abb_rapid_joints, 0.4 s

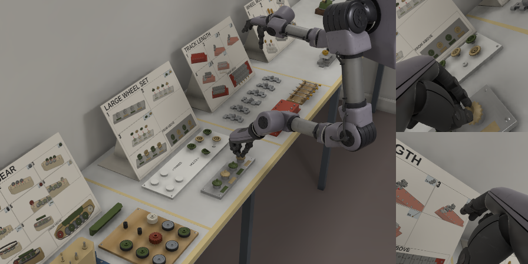R joints 41 -13 46 -32 -33 25, 760 -148 239, 34 -5 -94, 94 -6 34, 96, tips 15 -12 123, 26 105 124, 5 106 125, -16 106 122, -40 102 103. L joints -24 2 102 -13 -39 22, 347 308 50, 7 1 -100, -97 -23 -7, 0, tips 15 -38 125, 21 -56 126, 5 -48 124, -12 -43 56, -28 -40 51. Torso joints 619. Base. Camera -899 1566 1274, 64 -54 -54, -64 -77 1
T_ROB_R: MoveAbsJ [40.9,-13.2,45.6,-32.2,-33.3,25.2], vmax, fine, tool0;
T_ROB_R: g_MoveTo 96.0;
T_ROB_R: Set_thumb [15.0,-12.0,123.1];
T_ROB_R: Set_index [25.9,105.4,124.4];
T_ROB_R: Set_middle [5.0,106.3,125.3];
T_ROB_R: Set_ring [-16.1,106.2,121.7];
T_ROB_R: Set_little [-39.7,102.0,103.2];
T_ROB_L: MoveAbsJ [-23.9,2.2,102.0,-12.5,-38.7,22.2], vmax, fine, tool0;
T_ROB_L: g_MoveTo 0.0;
T_ROB_L: Set_thumb [15.1,-37.8,124.6];
T_ROB_L: Set_index [21.2,-55.6,126.0];
T_ROB_L: Set_middle [5.0,-48.3,123.8];
T_ROB_L: Set_ring [-11.8,-42.8,55.7];
T_ROB_L: Set_little [-27.8,-40.2,51.0];
Set_torso [619.0];
Set_base [0.0,0.0,0.0];

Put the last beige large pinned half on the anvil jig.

T_ROB_L: MoveAbsJ [-23.8,2.2,101.8,-12.5,-38.6,22.3], vmax, fine, tool0;
T_ROB_L: g_MoveTo 9.1;
T_ROB_L: Set_thumb [15.0,-31.6,124.4];
T_ROB_L: Set_index [21.7,-61.0,125.7];
T_ROB_L: Set_middle [5.0,-56.1,124.3];
T_ROB_L: Set_ring [-11.7,-42.4,57.2];
T_ROB_L: Set_little [-27.7,-39.8,52.0];
Set_base [0.1,0.1,0.0];
